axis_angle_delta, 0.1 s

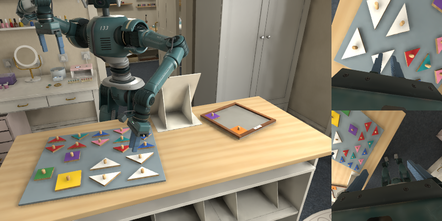R 416 18 404, 0 0 -100, 0 -100 0, 110. L 484 485 69, 28 -16 -95, -51 -86 0, 23. Base. Camera 1074 1006 613, -76 -47 -45, -51 86 -4

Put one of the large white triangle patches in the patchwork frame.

right position: 0.0 0.0 0.0
left position: 4.1 -3.9 -0.5; rotation: 0.22 0.48 0.85 5.9
base: 0.0 0.0 0.0
